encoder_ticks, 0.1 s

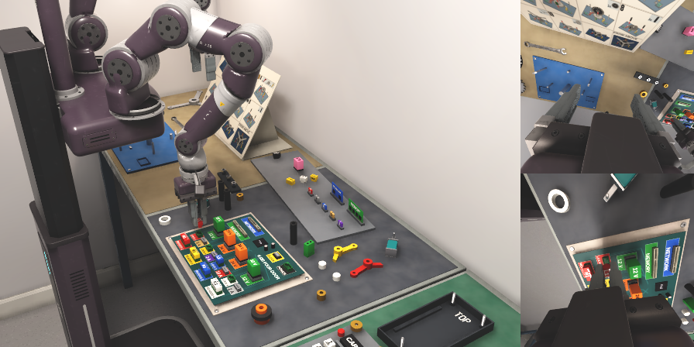R joints 46 51 44 126 0 -41 -130, 149 -282 62, 0 0 -100, 100 -9 0, 13. L joints -7 11 27 110 0 32 7, 387 145 289, 0 0 -100, 0 -100 0, 94. Torso joints 922. Base. Camera -301 -1407 846, 43 76 -48, 86 -51 -3
2567,2630,2550,3476,2050,1584,564,13,1966,2171,2359,3294,2050,2417,2128,94,922,0,0,2048

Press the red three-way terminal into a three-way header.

2581,2661,2561,3445,2055,1570,532,0,1966,2171,2359,3294,2048,2416,2130,94,922,0,0,2048
